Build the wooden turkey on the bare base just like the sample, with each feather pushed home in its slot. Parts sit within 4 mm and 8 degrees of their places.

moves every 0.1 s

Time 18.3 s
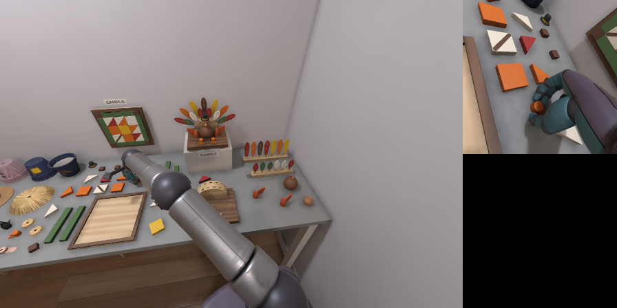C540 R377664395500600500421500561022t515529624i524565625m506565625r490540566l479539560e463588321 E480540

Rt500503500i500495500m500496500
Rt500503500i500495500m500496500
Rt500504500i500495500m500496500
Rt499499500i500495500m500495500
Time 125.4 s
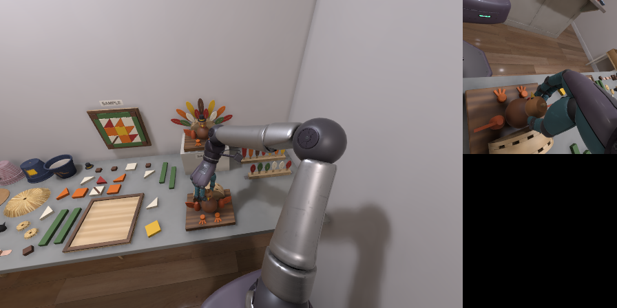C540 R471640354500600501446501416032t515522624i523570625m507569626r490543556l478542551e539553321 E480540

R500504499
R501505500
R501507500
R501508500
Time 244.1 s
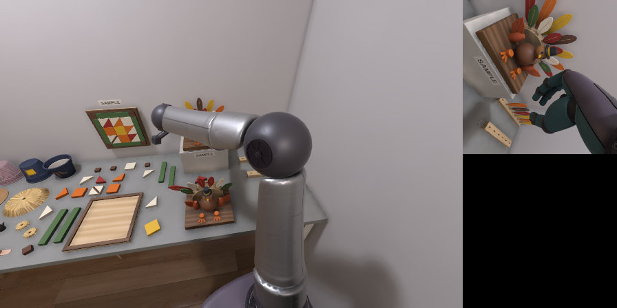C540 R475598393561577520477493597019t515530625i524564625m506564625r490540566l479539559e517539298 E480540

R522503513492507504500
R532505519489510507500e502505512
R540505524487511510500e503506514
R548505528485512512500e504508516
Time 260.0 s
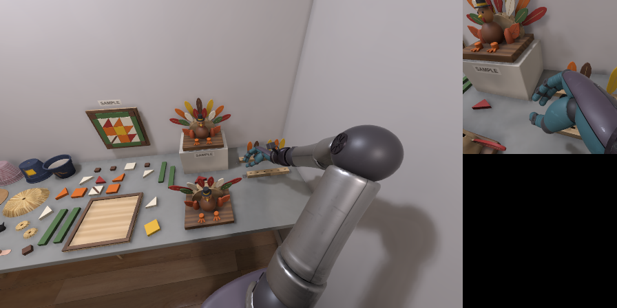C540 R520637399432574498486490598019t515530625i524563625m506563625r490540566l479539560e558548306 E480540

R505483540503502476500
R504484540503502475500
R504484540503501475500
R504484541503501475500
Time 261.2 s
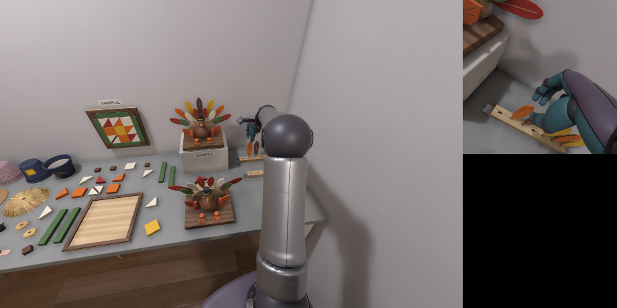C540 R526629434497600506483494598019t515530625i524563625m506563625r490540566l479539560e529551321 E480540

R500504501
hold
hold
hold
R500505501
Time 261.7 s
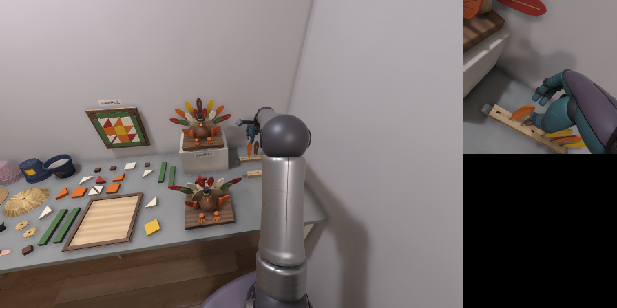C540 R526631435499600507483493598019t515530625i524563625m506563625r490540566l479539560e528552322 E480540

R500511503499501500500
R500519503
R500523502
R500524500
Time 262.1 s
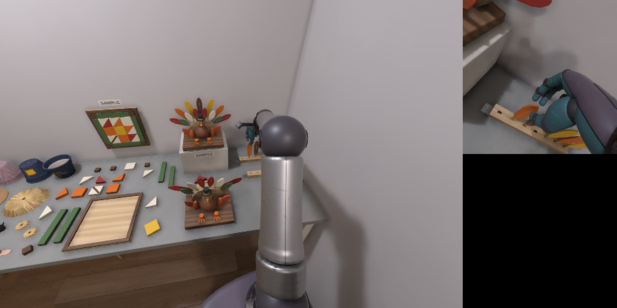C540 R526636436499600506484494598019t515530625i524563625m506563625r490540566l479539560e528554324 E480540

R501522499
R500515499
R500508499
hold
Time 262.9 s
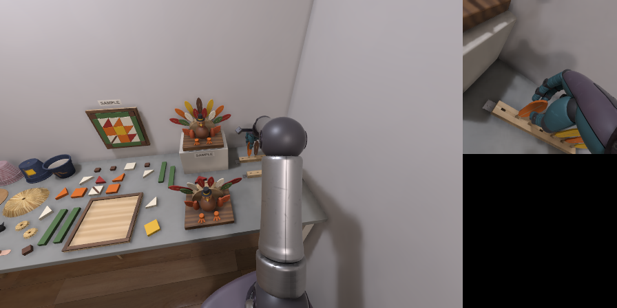C540 R526642436499600506484494598013t515533625i524561625m506561626r490540566l479539560e529555326 E480540

Rt500506500i500495500m500495500
Rt500505500i500495500m500494500
Rt500505500i500495500m500495500
Rt500505500i500494500m500494500
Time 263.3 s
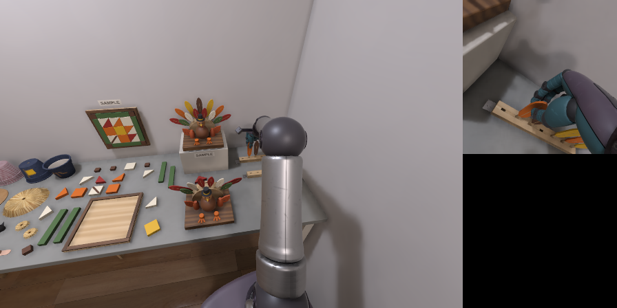C540 R526642436499600506484494598002t515538625i524555626m506555626r490540566l479539560e529555326 E480540

Rt500501500m500497500
Rt501507498i499497499m500497498r500500499l500500499
Rt501514494i498496497m500495496r500500497l501500498
Rt502518493i498494497m500493496l501500497
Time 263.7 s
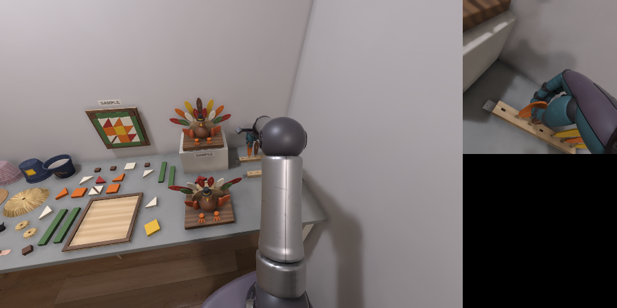C540 R526642436499600506484494598000t515540624i524554625m506554625r490540564l479539558e529555326 E480540

R500496499r500500497
R500492499i498492497m499492496r500500497l501501497
R500487499r500500497
R501483499r500500497l500500498
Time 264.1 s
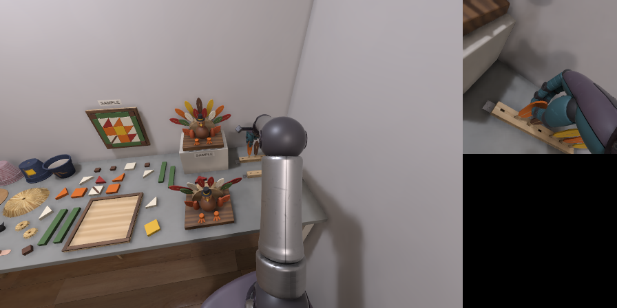C540 R526640436499600506484494598000t515540624i524554625m506554625r490540560l479540555e529555326 E480540

R501481499r500500497l500500498
R500479499
R500482499r500501498l500501498
hold
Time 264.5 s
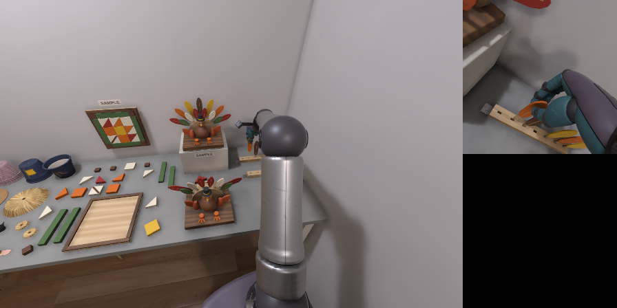C540 R526634436499600506484494598000t515540624i524554625m506554625r490541558l479540552e528553324 E480540

R501493499
Rr499501499l500501499
hold
hold
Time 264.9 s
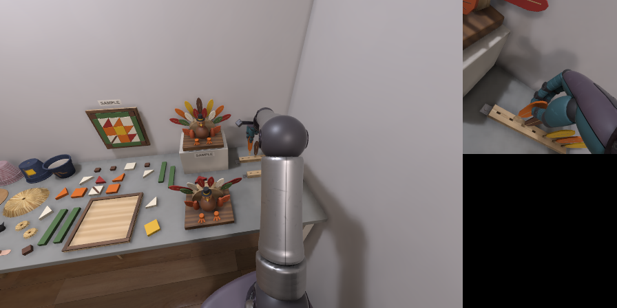C540 R526633436499600506484494598000t515540624i524554625m506554625r490542557l478541551e528553323 E480540

R493493494501500498500r500501499l500501499
R485485488501500496500
R472473478502499493500
R463465471502499490500
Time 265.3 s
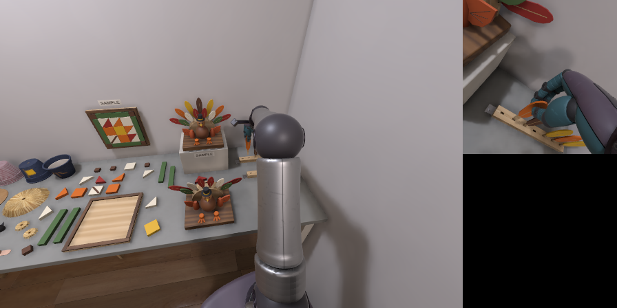C540 R521628432504600508483493598000t515540624i524554625m506554625r490542556l478542551e524550320 E480540

R457460465502499489500
R453459463502499488500
R451463460502500487500
R448470459503500487500
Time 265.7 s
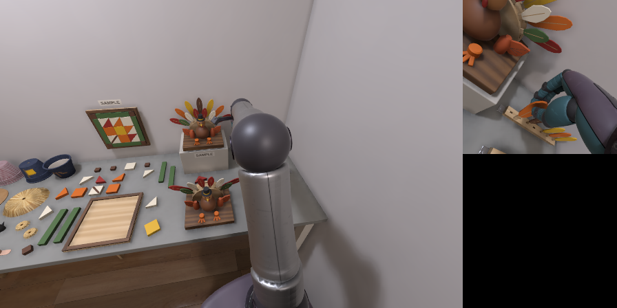C540 R507616421517598510481493598000t515540624i524554625m506554625r490542556l478542551e513543306 E480540

R446479457503500487500
R444487455502499487500
R443494455502499487500
R442498454502499487500e471499465
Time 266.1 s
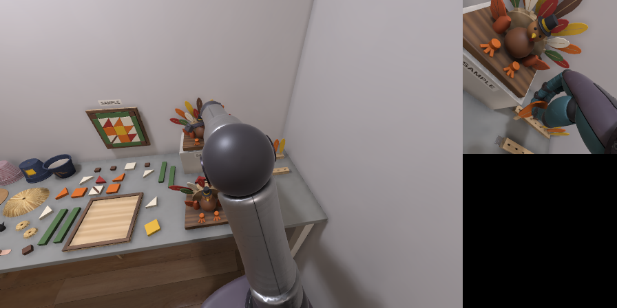C540 R487611405531594513480493598000t515540624i524554625m506554625r490542556l478542551e502539290 E480540

R442499454502499487500
R442500454502499487500
R442501454502499487500
R443505454502499487500
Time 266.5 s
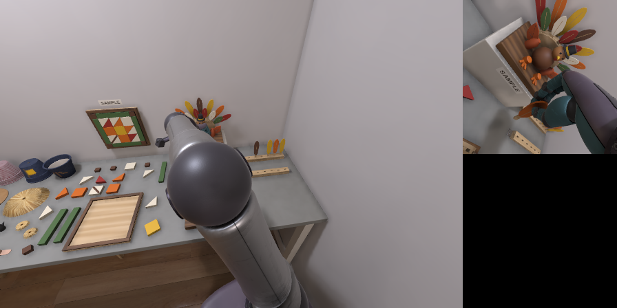C540 R469611391544588516478494597000t515540624i524554625m506554625r490542556l478542551e493539281 E480540

R444510454502499487500
R445515455502500487500
R446522456502500487500
R447527458502500487500
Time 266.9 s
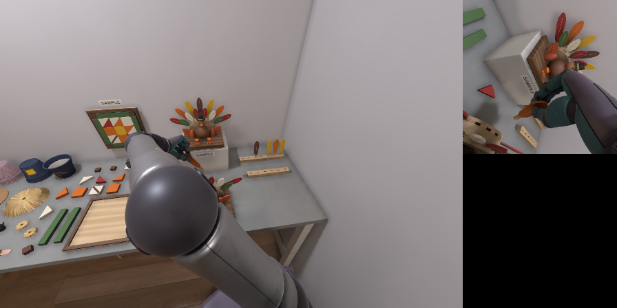C540 R452616377556581518477495597000t515540624i524554625m506554625r490542556l478542551e483543274 E480540

R451532460502499488500
R456533463502499489500
R473531473501499491500
R490526483
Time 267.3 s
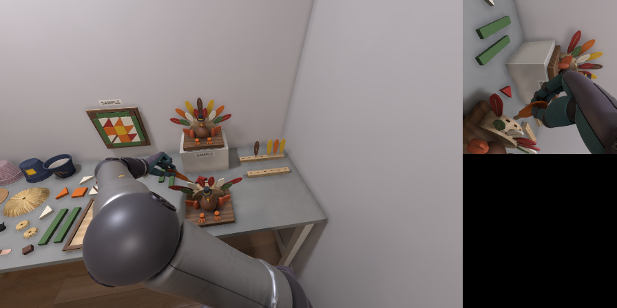C540 R439626366565573520475496597000t515540624i524554625m506554625r490542556l478542551e472551270 E480540

R501517493
hold
hold
hold
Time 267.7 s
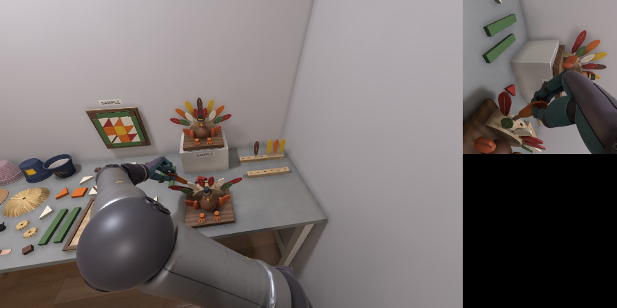C540 R440629365566572520475496597000t515540624i524554625m506554625r490542556l478542551e469552269 E480540

hold
hold
hold
R502499499
hold
hold
R502499500
Rt501515494r500501500
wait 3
R502499499
R502500499
R504501499
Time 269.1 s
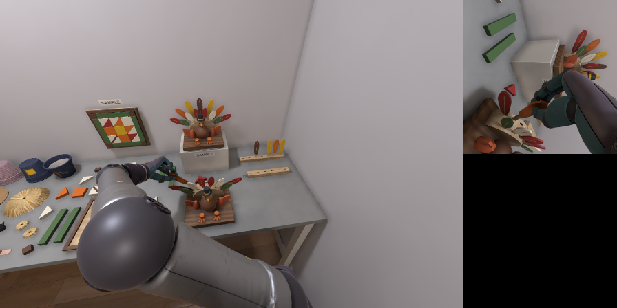C540 R440629365566572520475496597000t515540624i524554625m506554625r490543556l478542551e470552269 E480540

R505502501
R506502502
R507503503
R508504502
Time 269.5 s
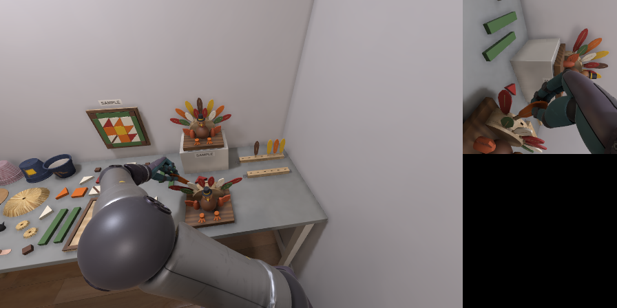C540 R442630366566572520475496597000t515540624i524554625m506554625r490543556l478542551e470552270 E480540

R508506500
hold
R506505499
hold
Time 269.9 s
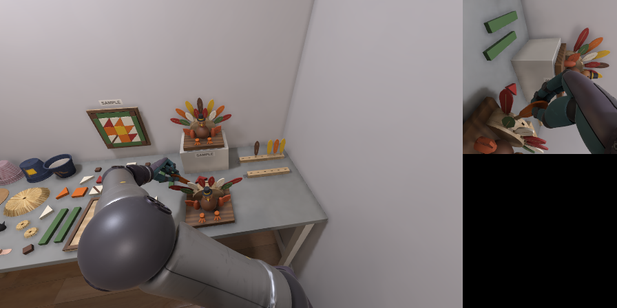C540 R442631366566573520475496597000t515540624i524554625m506554625r490543556l478542551e470552270 E480540

hold
hold
R508505501t502518493i498492497m499491496
R511508501t503524489i498488495m499488494
R513510502t503525489
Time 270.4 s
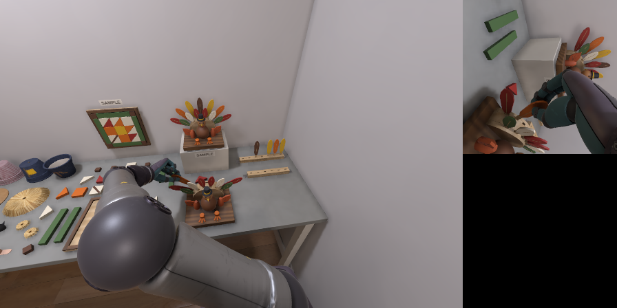C540 R443632366566573520474496597000t515540624i524554625m506553625r490543556l478542551e470552270 E480540

R514511502i497488495
R515512502m499487494
R515512501
R512509501
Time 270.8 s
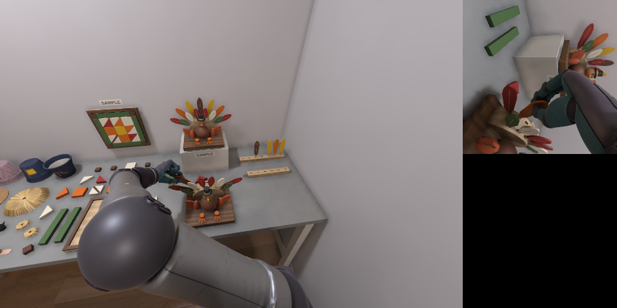C540 R446635366566573520474496597000t515541624i524554625m507553625r490543556l478542551e470552270 E480540

hold
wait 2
R505502500t501513496i499494498m499493497
R503499500t501500500i500499500m500499500
R502499500t500498500i500502500m500502500
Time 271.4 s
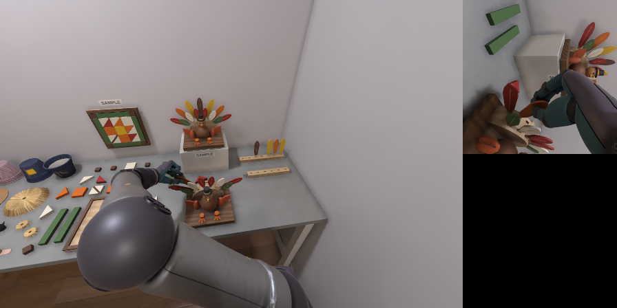C540 R447635367566572520475496597001t515539624i524555626m507554626r490543556l478542551e470552270 E480540

Rt500496500i500504500m500504500
Rt500493499i501509500m500509499r500499502l500499501
Rt500493500i500507500r500500504l501497503
Rt500496500i500504500m499504500r500499504l500499504
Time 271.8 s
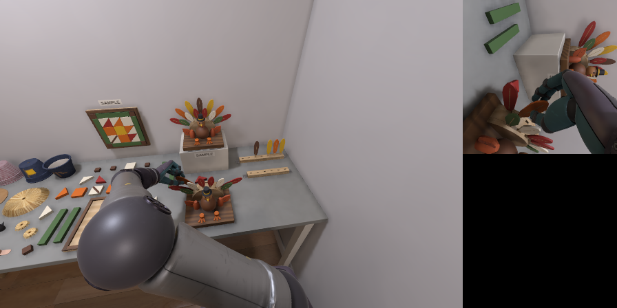C540 R446635366566572520475496597016t515532624i524563625m507563625r490543559l478540553e470552270 E480540

Ri499500500r500497504l500499503
R501499499r500498504l501499506
Rr500499505
hold
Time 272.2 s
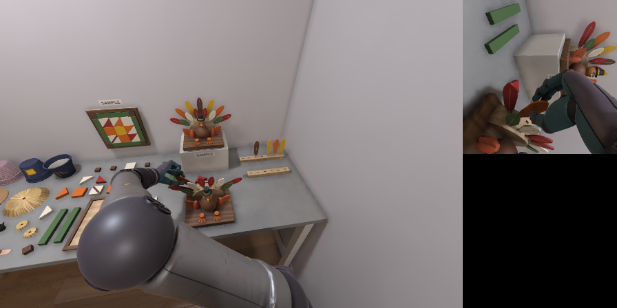C540 R446635366566572520475496597016t515532624i523562625m506562625r490540564l479539559e470552270 E480540

R501499499
Rr500500501
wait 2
R495493498
R490487498t500498500i500502500m500501500
R491478501500500501500
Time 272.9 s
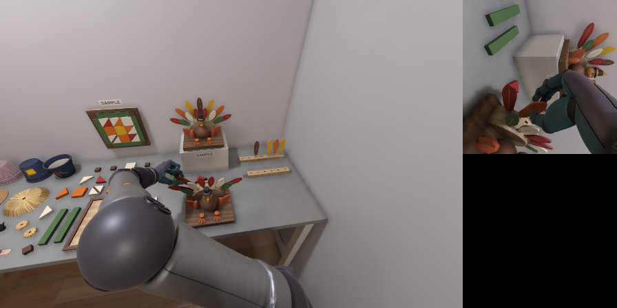C540 R446634366566572520475496597016t515531624i523562625m506562625r490540566l479539559e470552269 E480540

R499473507500501503500
R519473517500501506500m500501500
R539476526499501508500
R555479533499500510500
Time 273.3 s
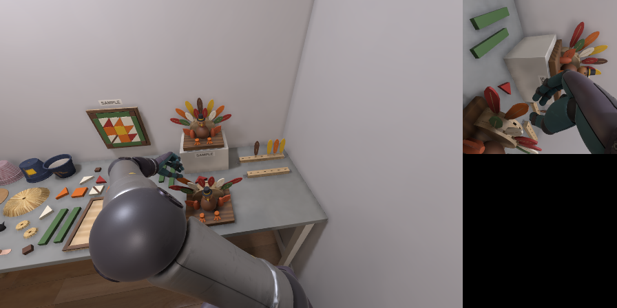C540 R448626370563576519476495597019t515530624i523564625m506564625r490540566l479539559e475548271 E480540

R561481535498500511500
R563482536498500511500
R564483536498501511500
R564485536499501511500
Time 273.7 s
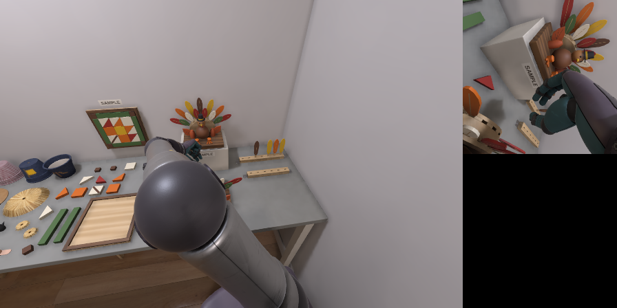C540 R467621382553583517477495597019t515530624i523564625m506564625r490540566l479539559e487541276 E480540

R564488536499500511500
R564492536499500511500
R565494537499500511500
R565496537499501511500
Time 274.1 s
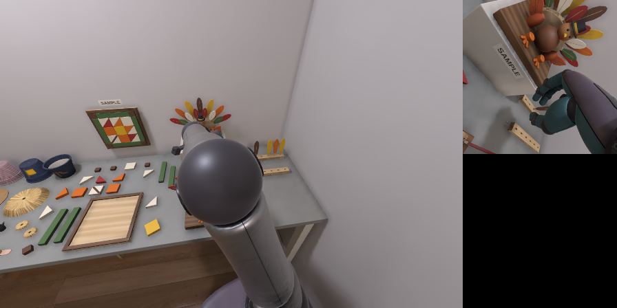C540 R486618394543589515478494597019t515530624i523564625m506564625r490540566l479539559e497538281 E480540

R565497537499501511500
R566498537499501511500
R566498537499501511500
R566499537499500511500
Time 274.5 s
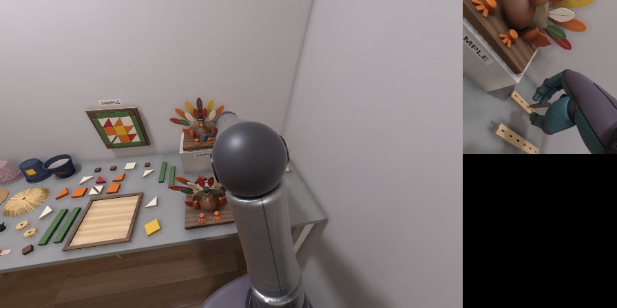C540 R506618406532594513480494598019t515530624i523564625m506564625r490540566l479539559e506538291 E480540

R566500537499500511500
R566502537499500511500
R567504537499501511500
R566506536498501511500
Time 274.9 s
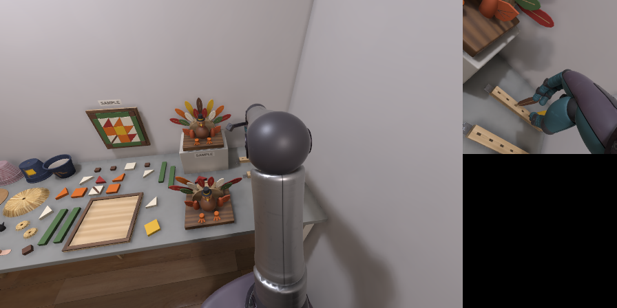C540 R528620420521597511481493598019t515530624i523564625m506564625r490540566l479539559e521541305 E480540

R566508536498501511500
R565510536498501511500
R565512536499501511500
R563513535499501511500
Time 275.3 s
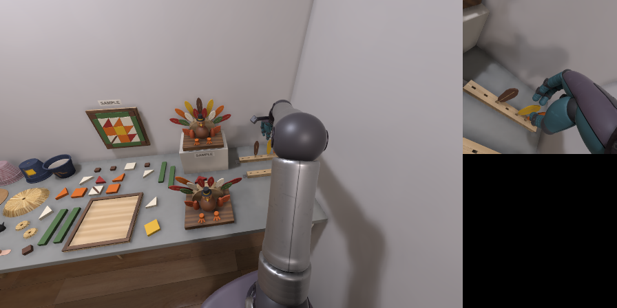C540 R547623432509599508482494598019t515530624i523564625m506564625r490540566l479539559e535549318 E480540

R559515532499500510500
R544518524499500508500
R528521514500500505500
R512516506
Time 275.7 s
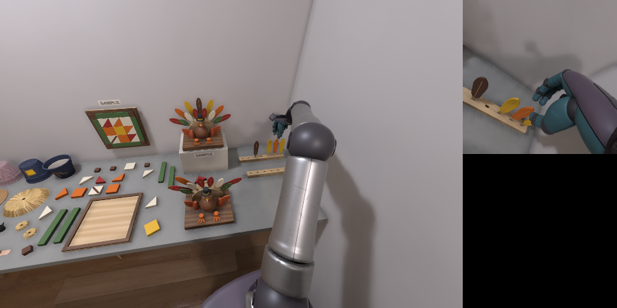C540 R562629441499600506483494598019t515530624i523564625m506564625r490540566l479539559e547560328 E480540

hold
R500503500
hold
R500500499
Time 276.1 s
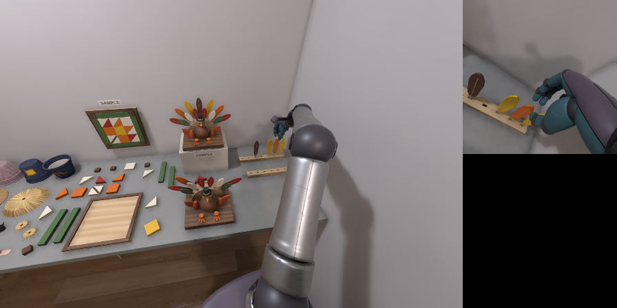C540 R564631442499600507483493598019t515530624i523564625m506564625r490540566l479539559e548561329 E480540

hold
R500502500
R499508501
R498515502
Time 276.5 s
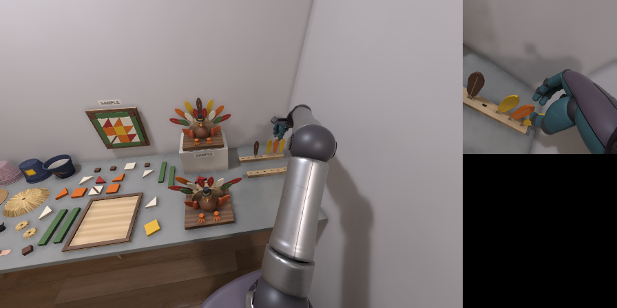C540 R564633442499600507484493598019t515530624i523564625m506564625r490540566l479539559e548561329 E480540

R498521501
R499523500
R500522499
R500518499
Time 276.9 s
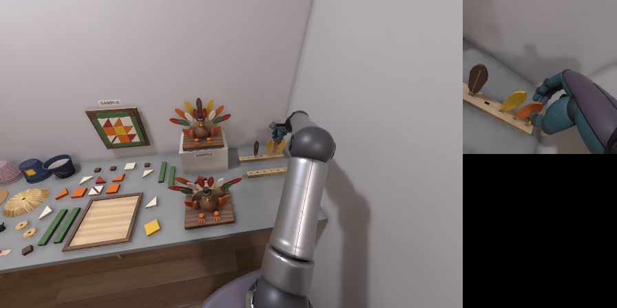C540 R563640442499600507483493598019t515530624i523564625m506564625r490540566l479539559e549564331 E480540

hold
hold
hold
hold
Rt500504500i500495500m500495500
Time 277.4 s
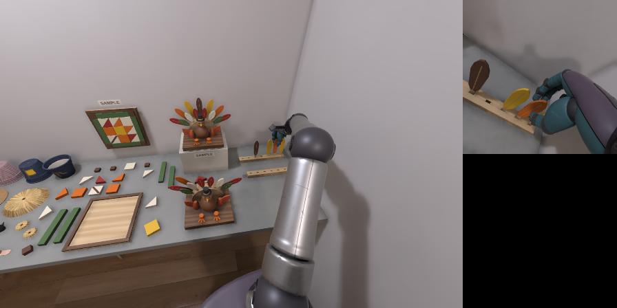C540 R563642442499600507483493598019t515530624i523564625m506564625r490540566l479539559e550564331 E480540

hold
Rt500504500i500495500m500495500
Rt500503500i500494500m500495500
Rt500503500i500495500m500495500
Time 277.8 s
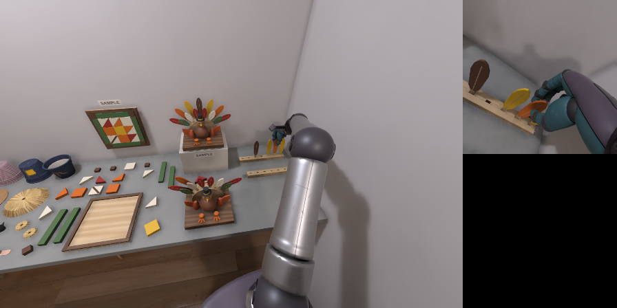C540 R563642442499600507483493598007t515535624i524557626m506557625r490540566l479539559e550564331 E480540

Rt500503500i500494500m500495500
Rt500504501i500495500m500495500
Rm500496500
R500497499t500503499i499497499m500499499
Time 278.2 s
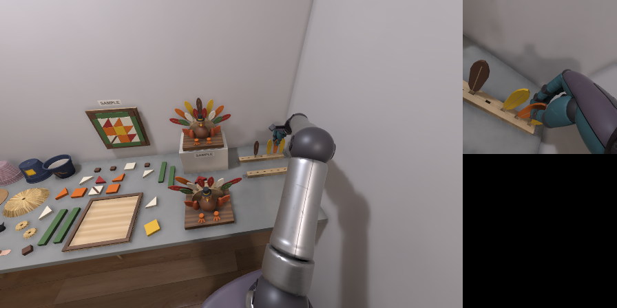C540 R563642442499600507483493598001t515536626i524552626m506553626r490540566l479539559e550564331 E480540

R500493499t501509496i499495497m500497497r500500498l500501498
R500488499t502515494i498493497m499494496r500500497l500500497
R500483499t502515494r500500497l501500497
R499481499t502515495i498492498m499493497r500500497l501500497
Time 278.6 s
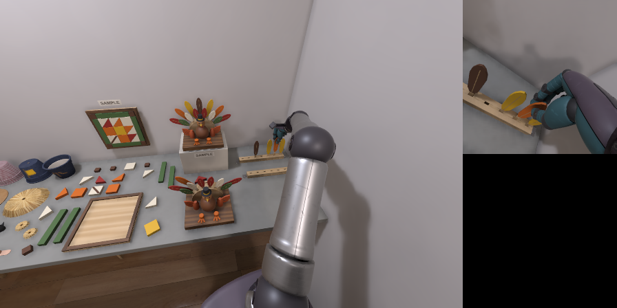C540 R563638442499600507483493598000t515538624i524552626m506553625r490540563l479539556e549564331 E480540

R500479499i498492497r500500497
R500481499i498491496r500500497l500500498
Rr500500497l500500498
hold
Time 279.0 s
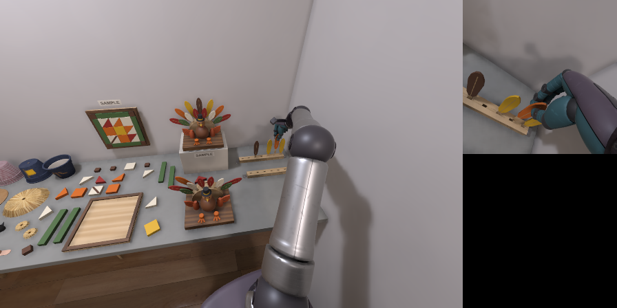C540 R563633442499600507483493598000t515538624i524551625m506552625r490540559l479539554e548562330 E480540

Rt502515494i498493497r500501498l500501498
hold
hold
Rr499501498l500501499
hold
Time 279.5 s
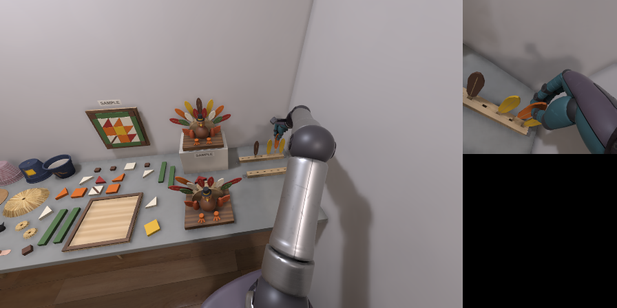C540 R563633442499600507483493598000t515538624i524552625m506552625r490541557l479541552e548562330 E480540

R499499499
Ri498492497r500502499l500501499
hold
R499499499
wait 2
R493496490500500503500
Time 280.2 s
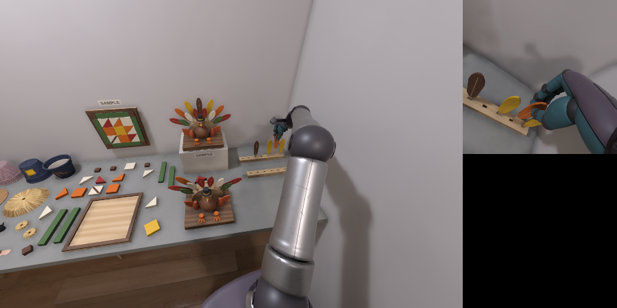C540 R563633442499600507483493598000t515538624i524552626m506552625r490543556l478542550e548562330 E480540

R485493481499500506500e495485487
R474489467499501511500
R466486458498501514500
R460484451498501517500
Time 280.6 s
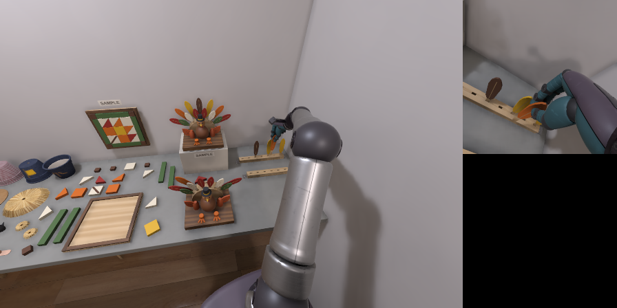C540 R556631434490599506485492599000t515538624i524552626m506552625r490543556l478542550e547555323 E480540

R458484447498501518500
R456487445498501519500
R455491445498501519500
R455496445497501519500
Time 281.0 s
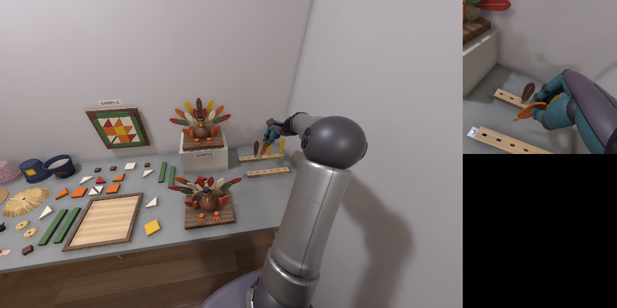C540 R542626418470595504488491599000t515538624i524552626m506552625r490543556l478542550e547546309 E480540

R455499445497500519500
R455500444497500519500
R455500444497500519500
R455501444497501519500
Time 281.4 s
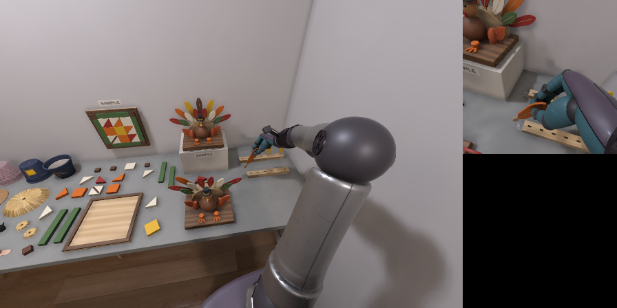C540 R527626400451587502490492599000t515538624i524552626m506552625r490543556l478542550e545540297 E480540

R455501445497501519500
R456503448498501518500
R458504453498500516500
R465509465498500511500
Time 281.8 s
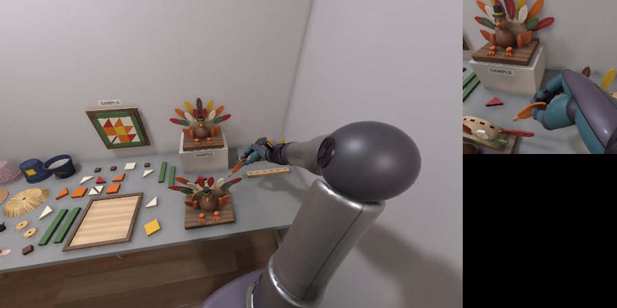C540 R512626384435576501493493599000t515538624i524552626m506552625r490543556l478542550e542536288 E480540

R473512477498500507500
R483510488
hold
hold
